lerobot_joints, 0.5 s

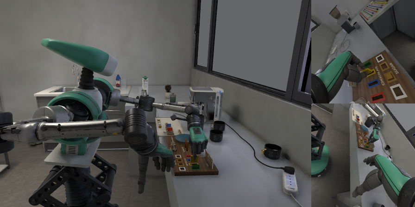R joints 70 116 -57 113 136 -74 -63, 330 -423 1041, 0 0 -100, 51 86 0, 96, tips 15 -12 123, 21 106 124, 4 106 125, -13 107 122, -28 104 102. L joints 82 15 -74 69 97 -62 -41, 549 -85 913, 0 -7 -100, -6 100 -7, 0, tips 15 -37 124, 16 -54 126, 7 -45 63, -10 -42 56, -22 -42 51. Torso joints 235. Base. Camera 306 -933 1395, 6 97 -25, 100 -6 1
{"right_j1.pos": 70.0, "right_j2.pos": 116.1, "right_j3.pos": -57.1, "right_j4.pos": 112.8, "right_j5.pos": 136.3, "right_j6.pos": -74.0, "right_j7.pos": -63.1, "right_grip.pos": 100, "right_thumb_x.pos": 15.0, "right_thumb_y.pos": -12.1, "right_thumb_z.pos": 123.1, "right_index_x.pos": 21.1, "right_index_y.pos": 105.7, "right_index_z.pos": 124.2, "right_middle_x.pos": 4.0, "right_middle_y.pos": 106.3, "right_middle_z.pos": 125.3, "right_ring_x.pos": -12.5, "right_ring_y.pos": 106.7, "right_ring_z.pos": 121.6, "right_little_x.pos": -28.1, "right_little_y.pos": 104.4, "right_little_z.pos": 102.2, "left_j1.pos": 81.7, "left_j2.pos": 15.3, "left_j3.pos": -73.9, "left_j4.pos": 69.1, "left_j5.pos": 97.3, "left_j6.pos": -62.4, "left_j7.pos": -40.7, "left_grip.pos": 0, "left_thumb_x.pos": 15.3, "left_thumb_y.pos": -37.1, "left_thumb_z.pos": 124.2, "left_index_x.pos": 16.5, "left_index_y.pos": -53.9, "left_index_z.pos": 125.7, "left_middle_x.pos": 6.6, "left_middle_y.pos": -44.7, "left_middle_z.pos": 63.3, "left_ring_x.pos": -10.5, "left_ring_y.pos": -42.4, "left_ring_z.pos": 55.9, "left_little_x.pos": -22.0, "left_little_y.pos": -41.7, "left_little_z.pos": 51.0, "t1.pos": 235.2, "forward.pos": 0.0, "left.pos": 0.0, "turn_left.pos": 0.0}

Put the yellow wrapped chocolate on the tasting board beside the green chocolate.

{"right_j1.pos": 70.0, "right_j2.pos": 116.1, "right_j3.pos": -57.1, "right_j4.pos": 112.9, "right_j5.pos": 136.3, "right_j6.pos": -74.0, "right_j7.pos": -63.1, "right_grip.pos": 100, "right_thumb_x.pos": 14.9, "right_thumb_y.pos": -12.0, "right_thumb_z.pos": 123.1, "right_index_x.pos": 21.1, "right_index_y.pos": 105.6, "right_index_z.pos": 124.2, "right_middle_x.pos": 3.9, "right_middle_y.pos": 106.3, "right_middle_z.pos": 125.3, "right_ring_x.pos": -12.6, "right_ring_y.pos": 106.7, "right_ring_z.pos": 121.6, "right_little_x.pos": -28.2, "right_little_y.pos": 104.3, "right_little_z.pos": 102.2, "left_j1.pos": 81.3, "left_j2.pos": 15.9, "left_j3.pos": -74.2, "left_j4.pos": 70.4, "left_j5.pos": 96.3, "left_j6.pos": -61.3, "left_j7.pos": -40.5, "left_grip.pos": 0, "left_thumb_x.pos": 16.4, "left_thumb_y.pos": -47.9, "left_thumb_z.pos": 120.6, "left_index_x.pos": 18.3, "left_index_y.pos": -42.0, "left_index_z.pos": 121.1, "left_middle_x.pos": 6.6, "left_middle_y.pos": -44.7, "left_middle_z.pos": 63.2, "left_ring_x.pos": -10.6, "left_ring_y.pos": -42.6, "left_ring_z.pos": 55.5, "left_little_x.pos": -21.5, "left_little_y.pos": -41.3, "left_little_z.pos": 51.1, "t1.pos": 235.2, "forward.pos": -0.1, "left.pos": 0.2, "turn_left.pos": 0.0}
